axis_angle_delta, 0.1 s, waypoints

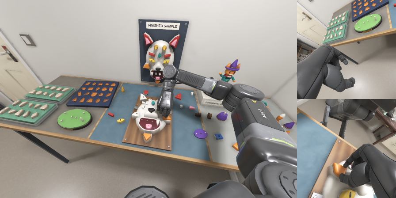R 406 -260 91, 0 0 -100, -82 57 0, 9, tips 15 28 124, 15 60 126, 6 44 74, -10 40 66, -21 39 60. L 273 419 225, 0 0 -100, -100 0 0, 24, tips 15 -20 124, 15 -74 125, 6 -44 74, -10 -40 66, -21 -39 59. Base. Camera 89 -29 550, 69 -27 -68, -35 -94 1

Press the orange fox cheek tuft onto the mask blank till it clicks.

right position: 0.0 0.1 -0.3; rotation: -0.40 0.92 -0.01 0.7; gripper: 0.0; thumb: 0.0 0.7 0.0; index: 0.1 -0.9 0.0; middle: 0.0 0.0 -0.1; ring: 0.0 0.0 -0.1; little: 0.0 0.1 -0.1
left position: 0.0 0.0 0.0; rotation: 0.69 0.70 0.19 0.2; thumb: 0.0 0.0 0.0; index: 0.0 0.0 0.0; middle: 0.0 0.0 0.1; ring: 0.0 0.0 -0.1; little: 0.0 0.0 0.0
base: 0.0 0.0 0.0
